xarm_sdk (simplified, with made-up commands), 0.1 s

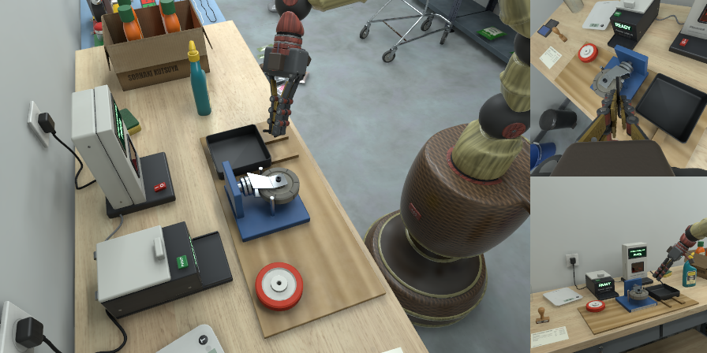R 668 -98 168, 34 49 -80, 59 -77 -22, 5. Camera 890 508 754, -19 -61 -77, -94 33 -3
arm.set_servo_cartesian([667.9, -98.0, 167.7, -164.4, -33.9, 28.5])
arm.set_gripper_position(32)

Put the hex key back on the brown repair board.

arm.set_servo_cartesian([651.4, -115.8, 152.3, -182.3, -31.5, 47.3])
arm.set_gripper_position(3)
